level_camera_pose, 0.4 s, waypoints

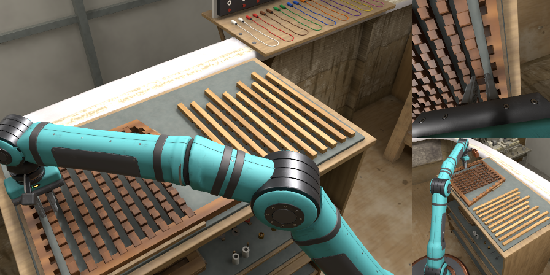R -398 728 550, 1 100 -1, -84 0 -55, 17. Camera 788, -1 67 74, 100 2 0
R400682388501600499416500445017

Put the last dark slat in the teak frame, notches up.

R400684387501600499416500445000
